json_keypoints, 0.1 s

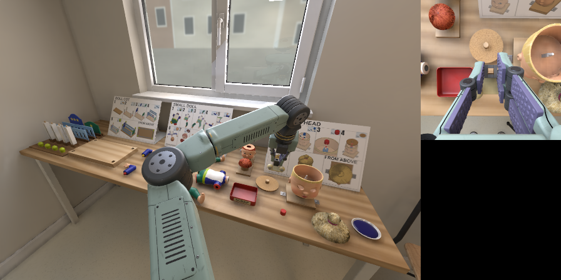R 846 -24 203, 43 0 -90, 0 -100 1, 17. Base. Head 20 28. Camera 242 31 574, 83 30 -47, 34 -94 0
{"arm": {"points": [794.3, -23.6, 311.3, 845.6, -5.6, 202.8, 845.7, -42.6, 203.0]}, "base": [0.0, 0.0, 0.000], "head": [0.351, 0.489]}

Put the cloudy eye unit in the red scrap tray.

{"arm": {"points": [782.3, 27.8, 302.1, 832.9, 37.7, 193.3, 833.0, 17.7, 193.3]}, "head": [0.349, 0.488]}
